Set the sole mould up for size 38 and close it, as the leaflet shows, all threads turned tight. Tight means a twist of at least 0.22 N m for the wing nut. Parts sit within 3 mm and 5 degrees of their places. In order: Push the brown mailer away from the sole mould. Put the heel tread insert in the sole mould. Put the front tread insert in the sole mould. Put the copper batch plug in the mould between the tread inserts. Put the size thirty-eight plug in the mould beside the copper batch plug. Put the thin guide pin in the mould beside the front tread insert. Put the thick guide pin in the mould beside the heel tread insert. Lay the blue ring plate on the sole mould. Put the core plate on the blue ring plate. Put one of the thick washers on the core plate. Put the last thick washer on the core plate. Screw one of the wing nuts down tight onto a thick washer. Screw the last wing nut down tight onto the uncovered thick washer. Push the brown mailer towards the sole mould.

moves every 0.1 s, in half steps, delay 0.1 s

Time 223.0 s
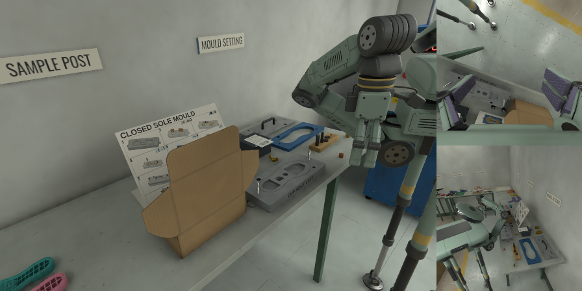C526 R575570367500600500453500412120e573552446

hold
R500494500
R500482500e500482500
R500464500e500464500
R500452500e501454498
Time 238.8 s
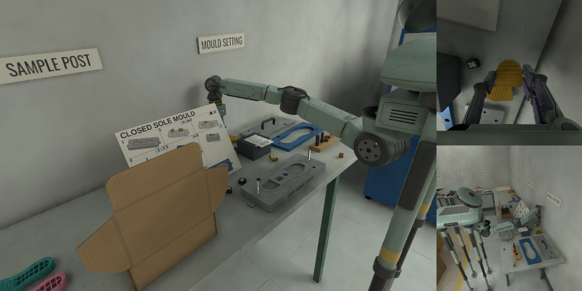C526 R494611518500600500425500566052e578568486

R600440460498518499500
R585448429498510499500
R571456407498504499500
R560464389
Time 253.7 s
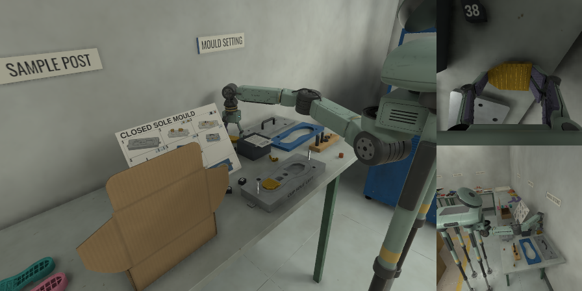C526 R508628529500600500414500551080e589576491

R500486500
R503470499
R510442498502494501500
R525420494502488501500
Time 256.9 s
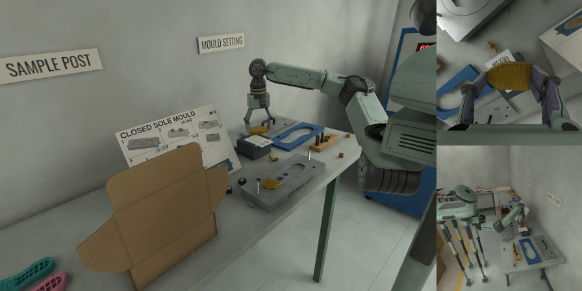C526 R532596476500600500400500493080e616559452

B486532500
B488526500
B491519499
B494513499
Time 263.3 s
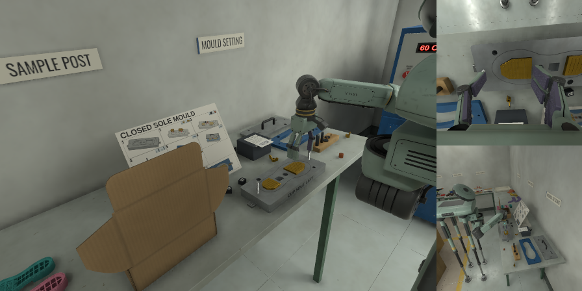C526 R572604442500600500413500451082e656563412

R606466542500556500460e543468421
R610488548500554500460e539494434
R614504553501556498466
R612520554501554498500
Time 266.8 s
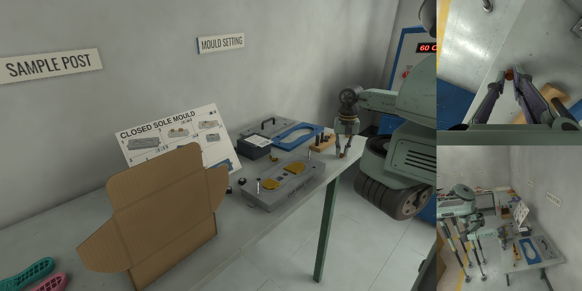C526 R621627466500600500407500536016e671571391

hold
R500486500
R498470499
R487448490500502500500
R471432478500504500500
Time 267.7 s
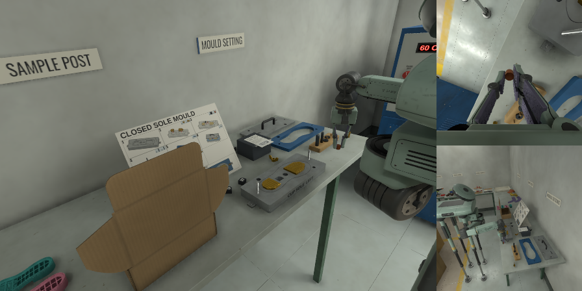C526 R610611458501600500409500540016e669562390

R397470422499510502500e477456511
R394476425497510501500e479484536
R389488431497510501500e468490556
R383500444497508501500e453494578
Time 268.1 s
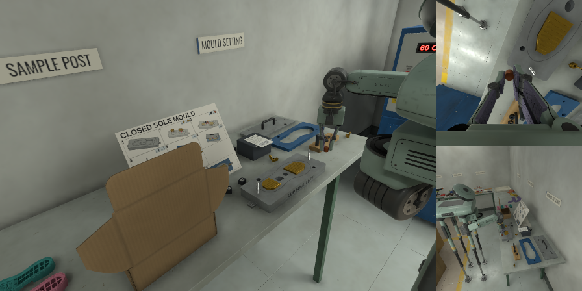C526 R590604442501600501412501547015e664555393

R377512457499506502500e438496592
R378522468499504502500e428510603
R389534478499504502500e424520599
R406538485
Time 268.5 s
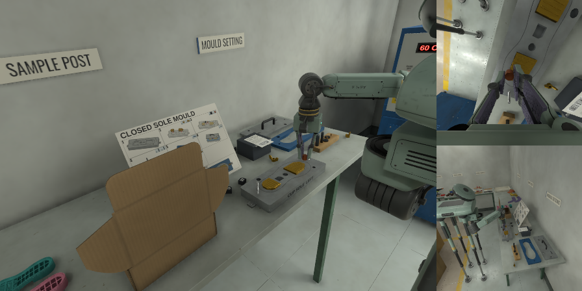C526 R562607431501600500414501551015e647555416

R438538491
R463534494
R486520498
hold
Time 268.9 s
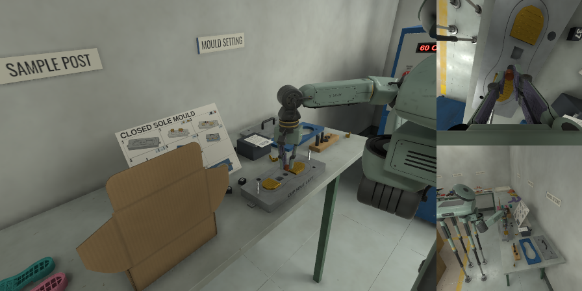C526 R551614429501600500415501552015e640555423

hold
hold
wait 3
R500508500
R500516500
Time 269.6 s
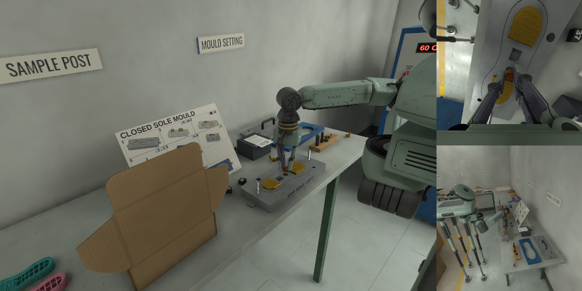C526 R550615429501600500415501552015e640556423

R498520499
R498518499
R500518500
R500518500
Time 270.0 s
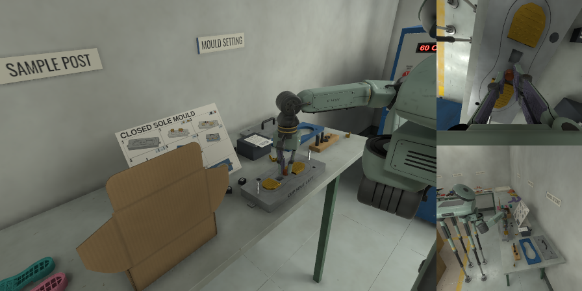C526 R550618429501600500415501552016e640557424

R500522500
R500526500
R500530500
R500530500
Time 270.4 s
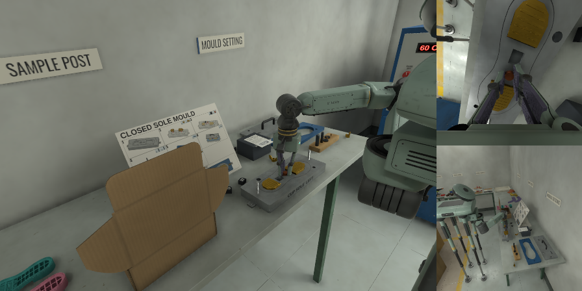C526 R550621429500600500415500552015e640558424

R500530500
hold
hold
R500522500
R500514500
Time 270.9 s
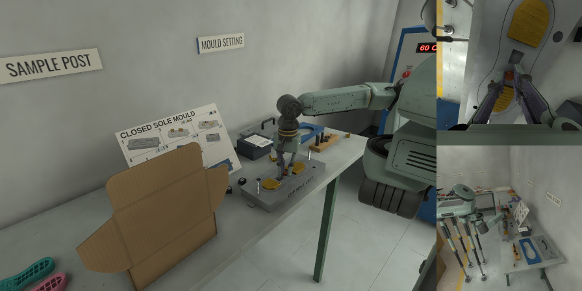C526 R550621429500600500415500552015e640558424

R500506500
R500500500
R500498500
hold
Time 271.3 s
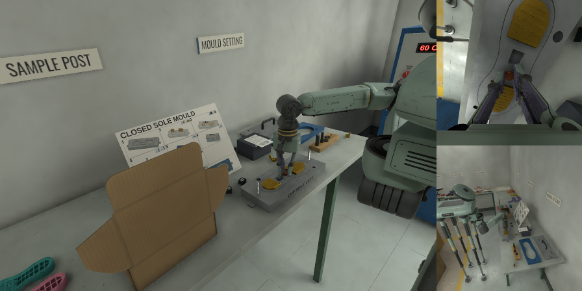C526 R550621429500600500415500552015e640558424

hold
R501498498500500500510
hold
hold
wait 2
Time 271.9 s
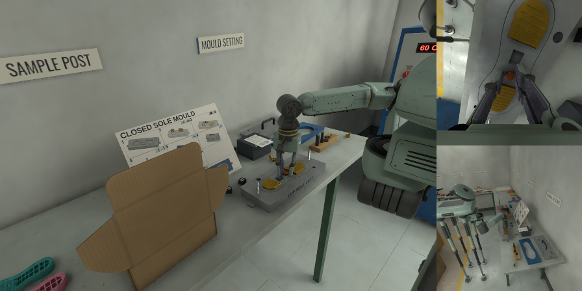C526 R550620429500600500415500552026e641558424

hold
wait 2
R499492502
R499478502
R497460507500506500500
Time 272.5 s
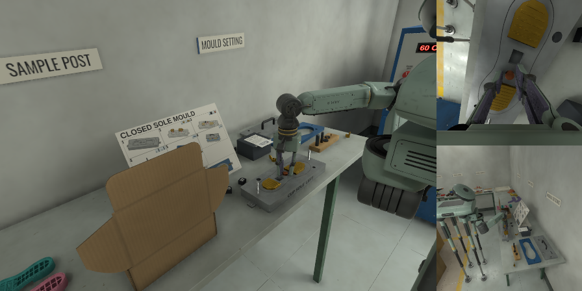C526 R550618429500600500415500552026e640557424

R490446522500512500500e488494508
R480440544500524500500e476502520
R471444568500538500500e461490522
R464452587500548500510e451474519
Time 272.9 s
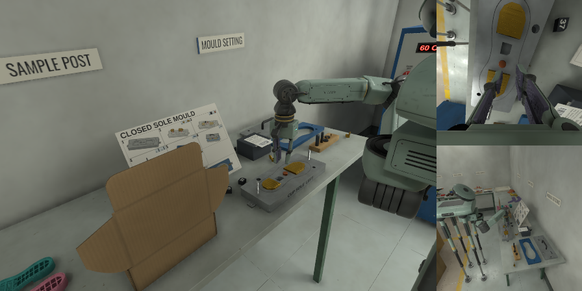C526 R547608435500600500422500562026e638557425

R458458600500554500500e441484528
R457470603500556500500e438502535
R455478607502558501500e432498533
R455484607503558499500e428490528
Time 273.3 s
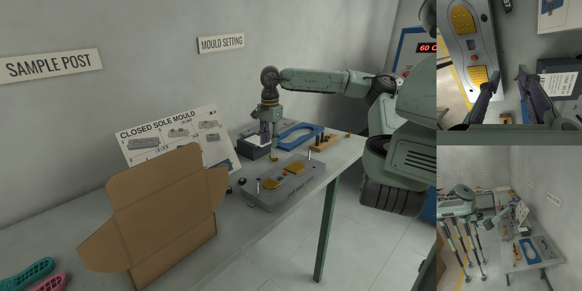C526 R538599459500600499456501590036e623554433

R454488604503556499500
R451494607503556499500
R449500606503556499500
R442506601504556502500
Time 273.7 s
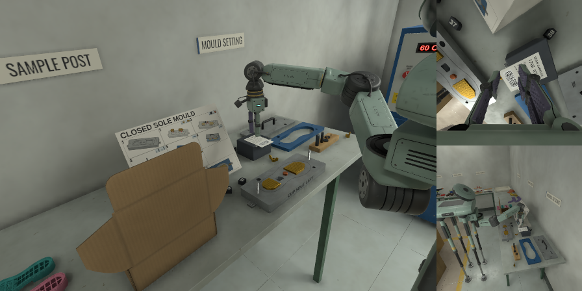C526 R528597481501600498495502600036e604553438

R434514595504556502500
R427524583504552500500
R420536564503546499500
R428552546503538499500
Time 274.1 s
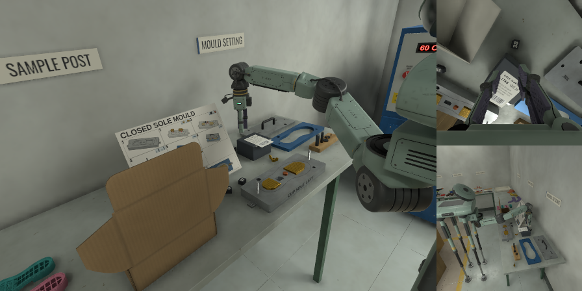C526 R513602498500600498532502595036e580558441

R449568529504526500500
R470568517504514500500
R485554509
R494532504502502501500
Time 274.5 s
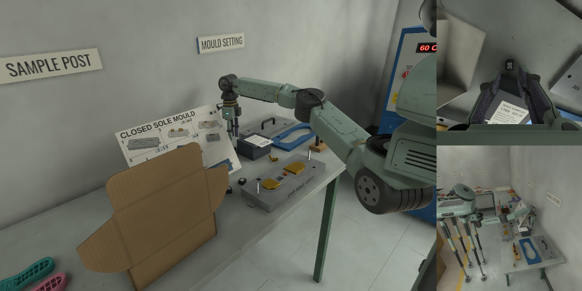C526 R506613502501600499544500590036e571564441

R499516502
hold
hold
hold
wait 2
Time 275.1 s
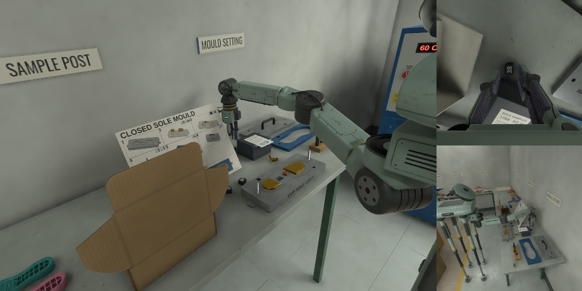C526 R505616502500600500544500590036e572566442

hold
R501514498
R502528496
R503538497
R501536498
R500532500
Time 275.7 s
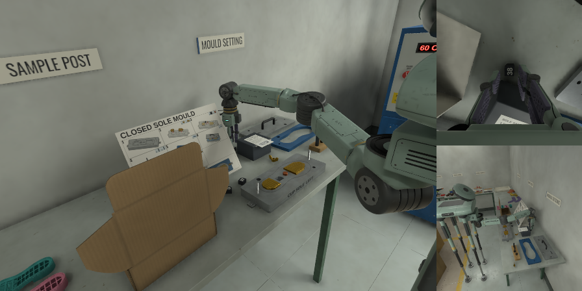C526 R506621502500600500544500590036e574567443

R502526501500498500500
R502516501
hold
hold
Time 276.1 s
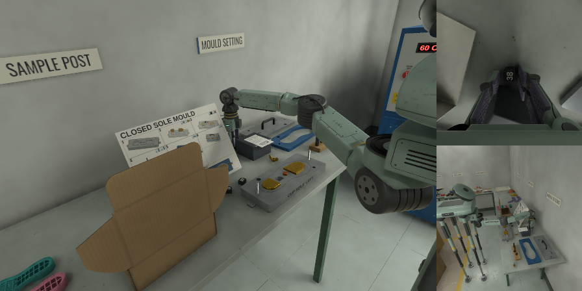C526 R506626502500600500543500590036e575570444

R500498500500500500474
hold
hold
hold
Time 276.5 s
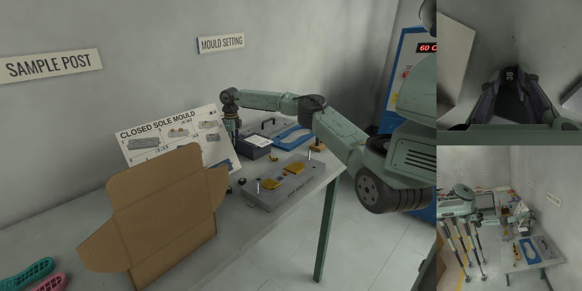C526 R506626502500600500543500590028e575570444

hold
hold
hold
hold
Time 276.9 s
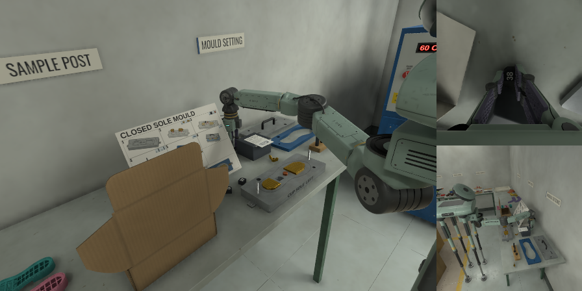C526 R506626502500600500543500590022e575570444

hold
hold
R500488500
R500470500
R501436498500502500500
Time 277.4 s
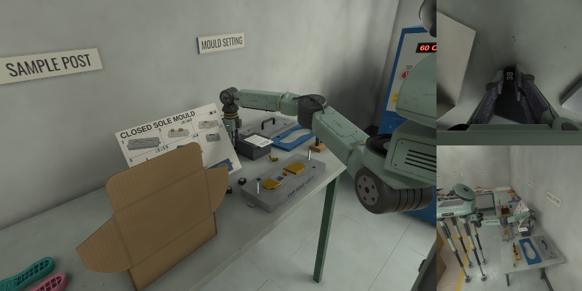C526 R506625502500600500543500590021e574569443

R503408495500506500500
R509392486500514500500
R515390478500522500500
R523416464500536500500
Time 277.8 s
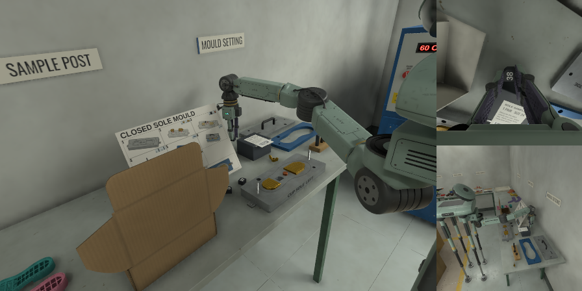C526 R506608500500600500548500588021e573562441

R532442449498548499500
R543472432498562499500
R550490415498574499500e603468488
R554504397498580499500e611488489
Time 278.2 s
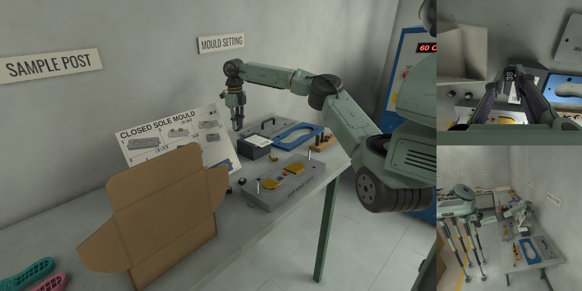C526 R514595488500600501578499562021e591550438

R554510388497582501500e607500488
R553514386497582501500e598512488
R554518377498582499500e591512485
R554522377498582499500e582520485
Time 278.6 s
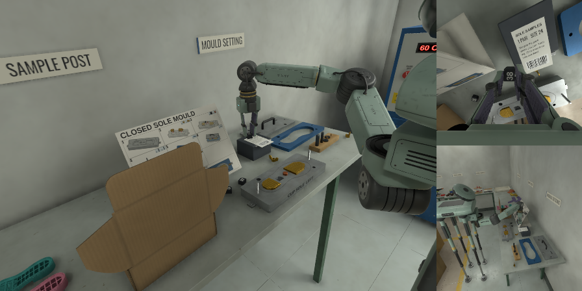C526 R525597465500600501600500509021e612551435

R552528378496582500500e574512479
R551534380496582500500e568518481
R548538386498580499500e561512477
R542544398498572499500e551524486
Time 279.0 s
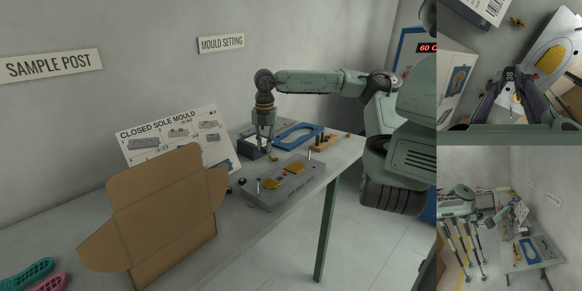C526 R535602443500600501591500459021e624553432

R536548413497562501500e542520486
R522544442496542500500e527510490
R513538466497524501500e514506493
R505522485498510499500
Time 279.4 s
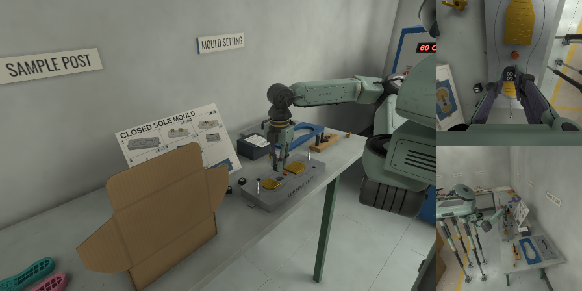C526 R542611425500600501565500424021e633556428

hold
hold
R500500500
hold
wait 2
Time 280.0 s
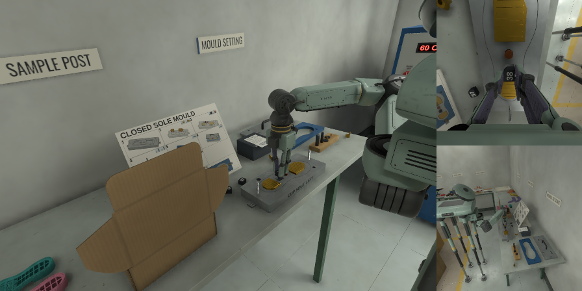C526 R543614424501600500562500421021e633556428

R499508502
R499516502
R500520500
R500520500
R500518500
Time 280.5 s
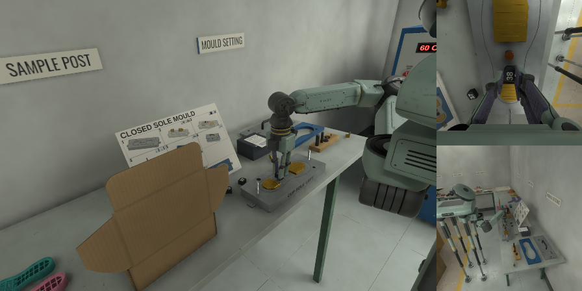C526 R543617424501600500562500421021e633557429

R500518500
R500522500
R500526500
R500528500
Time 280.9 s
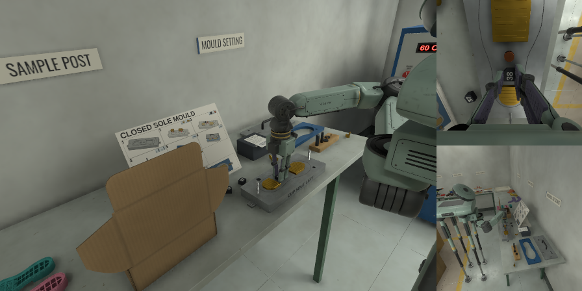C526 R543620424500600500562500421021e633558429

R500532500
R500532500
hold
R500532500500500500500
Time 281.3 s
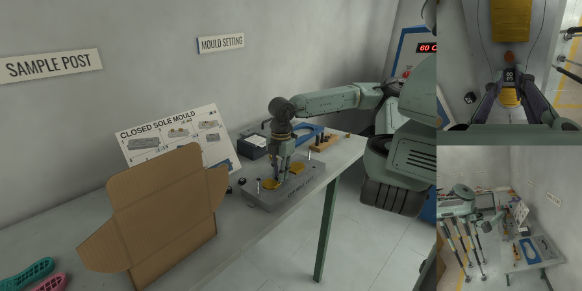C526 R543621424500600500562500421021e633558429

hold
R500530500
R500522500
R500514500
R500506500
R500500500
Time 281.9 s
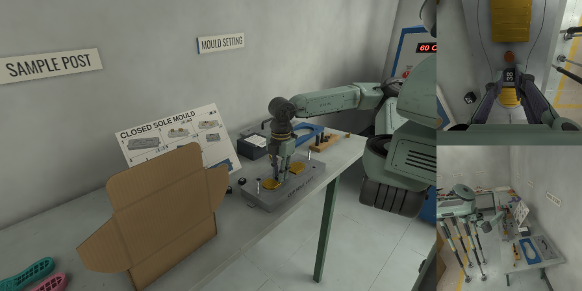C526 R543621424500600500562500421021e633558429

R500498500
hold
hold
R500498500500500500510
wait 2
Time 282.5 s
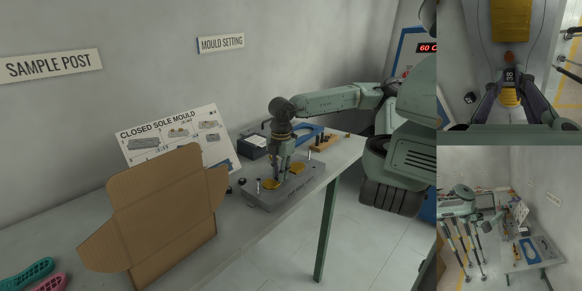C526 R543620424500600500562500421022e633558429

hold
hold
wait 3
R500492500
R500478500
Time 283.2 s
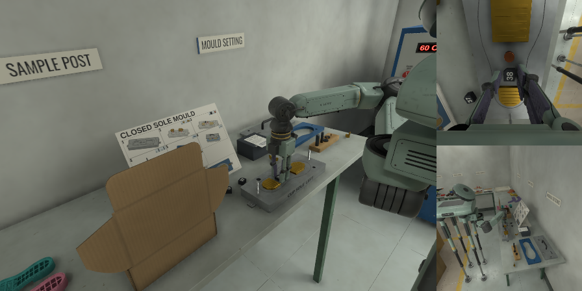C526 R543620424500600500562500421031e633558429

R506458507e505492494
R514442517e512492488
R530440536
R547448557
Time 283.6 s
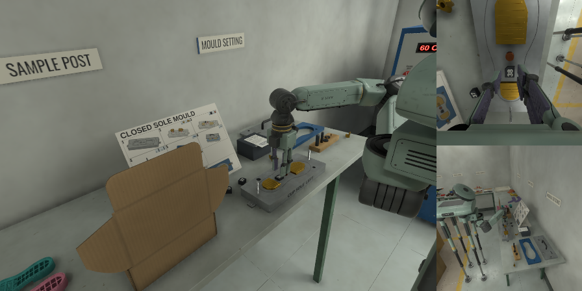C526 R545610426500600500562500421031e636556426

R561458574
R570466583
R574470587
R575472585e531518481
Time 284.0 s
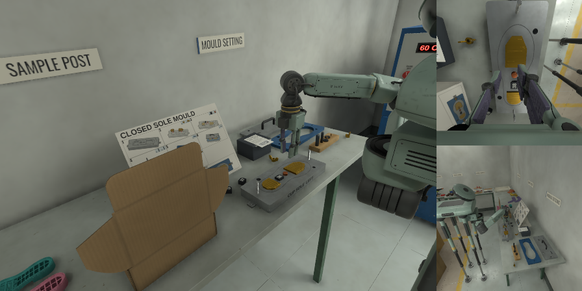C526 R558602442500600499562500421031e645558420

R577476586
R579482587
R582492586e519486473
R581502583e515484476
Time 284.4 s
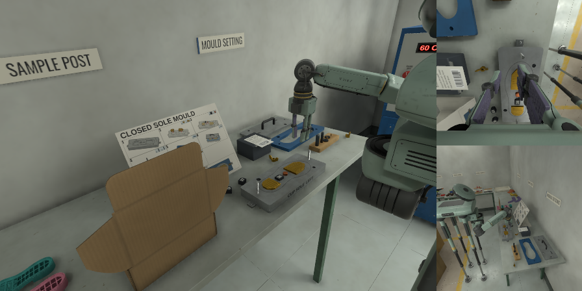C526 R574597460499600499562500421031e650560416

R583508582
R584516581
R586520581503498499500
R586520581
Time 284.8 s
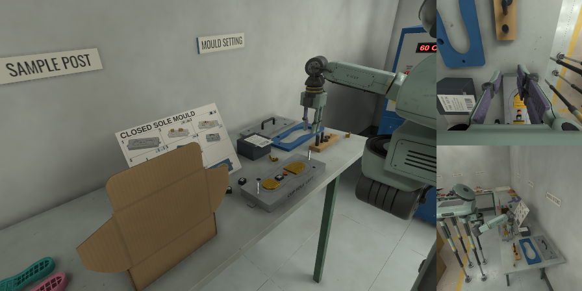C526 R592599477500600499562500421031e653562415

R582520575
R571522566501500498500
R553524548e493494506
R533526533e496490498
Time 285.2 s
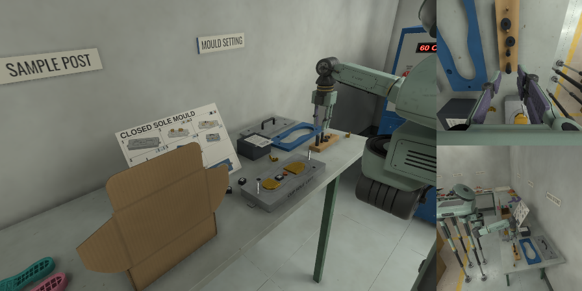C526 R606602490499600499562500422031e652564416

R517520516
hold
hold
hold
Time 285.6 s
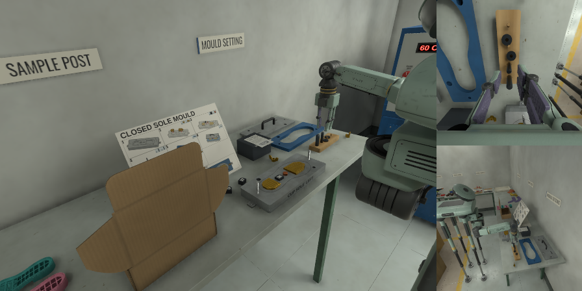C526 R611606494500600499562500422031e652563416

hold
hold
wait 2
R498512499500500500494
R497524501
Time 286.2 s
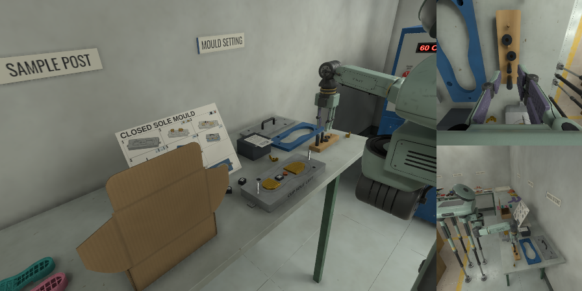C526 R611607494500600500562500422031e652564416

R499530502
R500530500
R500530500
R500530500
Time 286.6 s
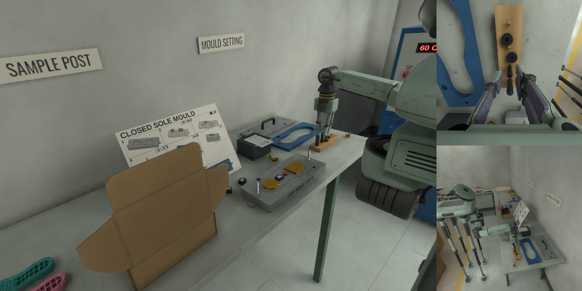C526 R611613494500600500562500422025e653567416

R500528500
R500524500
R500514500
hold
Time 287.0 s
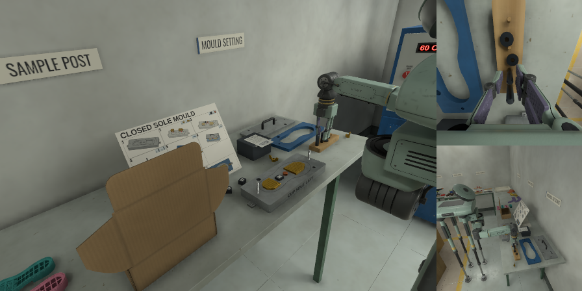C526 R611618495500600500562500422025e654569416

hold
R500500500500500500475
hold
hold
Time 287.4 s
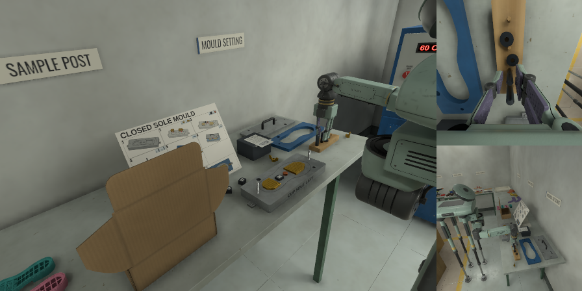C526 R611618494500600500562500422022e654569416

hold
hold
hold
hold
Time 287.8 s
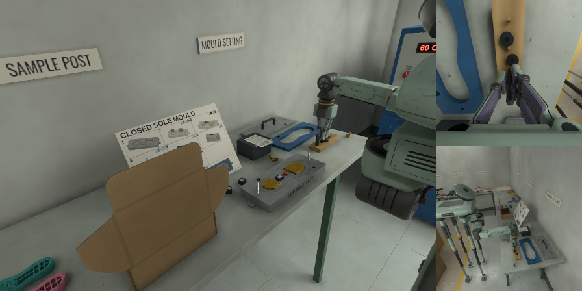C526 R611618495500600500562500422010e654569416

hold
hold
hold
R500488500
R500476500
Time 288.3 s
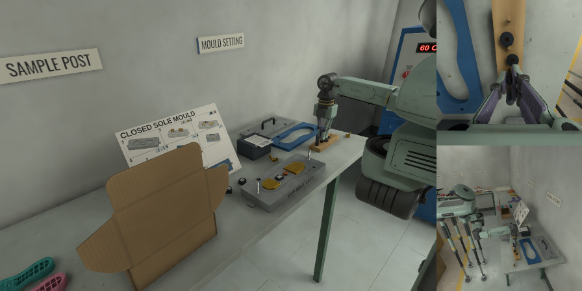C526 R611618495500600500562500422009e654569416

R500460500
R501450498
R502440492
R501438483
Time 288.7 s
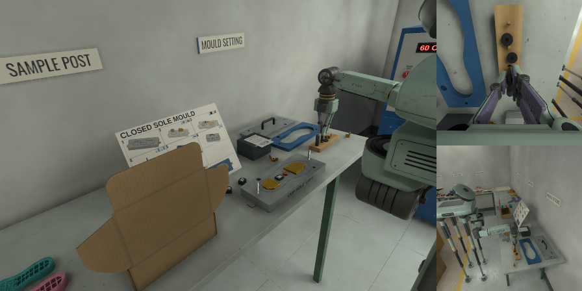C526 R611610494500600500562500422009e653564416

R503450464
R504472444
R493488424
R476494410
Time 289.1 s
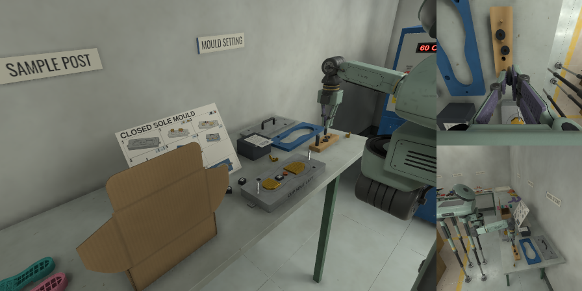C526 R611601485501600500562500422009e657560408

R458498399
R446498393
R436500396
R430502399e510492478
